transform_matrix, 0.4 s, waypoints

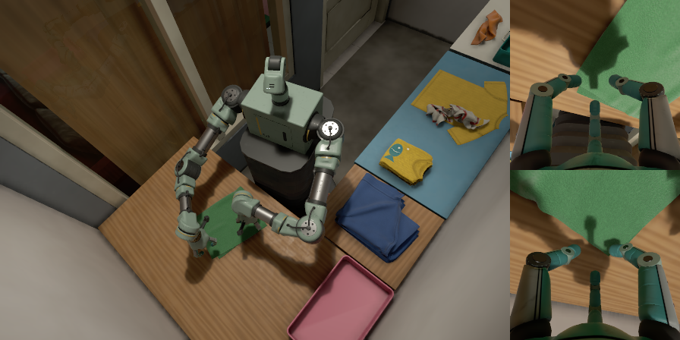R 610 -114 860, 3 0 -100, 37 93 1, 49, tips 0 -33 147, 28 16 147, -28 17 147. L 414 22 860, 0 0 -100, 62 -79 0, 47, tips 0 32 146, 27 -16 146, -27 -16 146. Base. Camera 674 439 2204, -32 -35 -88, -50 85 -16
right matrix: -0.927 0.374 0.034 0.610 0.374 0.928 -0.003 -0.114 -0.033 0.010 -0.999 0.860; gripper: 0.049; thumb: 0.000 -0.033 0.147; index: 0.028 0.016 0.147; middle: -0.028 0.017 0.147
left matrix: 0.785 0.619 -0.001 0.414 0.619 -0.785 -0.001 0.022 -0.001 0.000 -1.000 0.860; gripper: 0.047; thumb: 0.000 0.032 0.146; index: 0.027 -0.016 0.146; middle: -0.027 -0.016 0.146
base: 0.000 0.000 0.000

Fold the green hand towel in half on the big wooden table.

right matrix: -0.641 0.766 0.044 0.621 0.766 0.642 -0.009 -0.116 -0.035 0.028 -0.999 0.860; index: 0.029 0.017 0.147; middle: -0.029 0.017 0.147
left matrix: 0.846 0.534 -0.003 0.421 0.534 -0.846 -0.002 0.053 -0.004 0.000 -1.000 0.860; gripper: 0.049; thumb: 0.000 0.033 0.147; index: 0.028 -0.016 0.147; middle: -0.028 -0.017 0.147
